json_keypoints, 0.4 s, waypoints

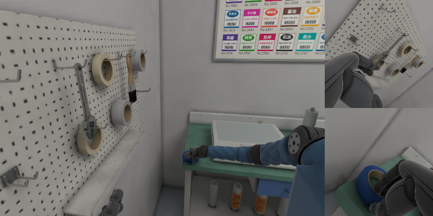R 383 -796 24, 10 -24 -97, 35 -90 26, 13, tips 16 30 124, 25 59 125, 6 60 124, -13 42 57. L 389 101 542, -18 -98 -13, -98 18 -3, 96, tips 17 13 122, 29 -106 123, 6 -107 125, -18 -107 121. Camera 334 275 762, 22 -92 -33, -97 -23 -1
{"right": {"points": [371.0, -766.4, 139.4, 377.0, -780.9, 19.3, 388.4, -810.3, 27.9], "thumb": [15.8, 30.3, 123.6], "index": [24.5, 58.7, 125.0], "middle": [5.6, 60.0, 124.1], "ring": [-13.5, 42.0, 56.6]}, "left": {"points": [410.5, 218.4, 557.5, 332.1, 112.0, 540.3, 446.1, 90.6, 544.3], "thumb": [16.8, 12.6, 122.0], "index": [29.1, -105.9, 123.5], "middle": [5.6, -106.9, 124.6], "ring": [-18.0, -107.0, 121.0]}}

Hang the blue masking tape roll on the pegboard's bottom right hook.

{"right": {"points": [367.1, -732.7, 268.9, 409.6, -751.5, 157.8, 415.2, -769.5, 164.8], "thumb": [20.5, 60.4, 111.8], "index": [23.6, 42.7, 118.3], "middle": [5.6, 47.4, 118.0], "ring": [-13.4, 42.1, 56.4]}, "left": {"points": [410.5, 218.4, 557.4, 332.1, 112.0, 540.2, 446.1, 90.6, 544.3]}}
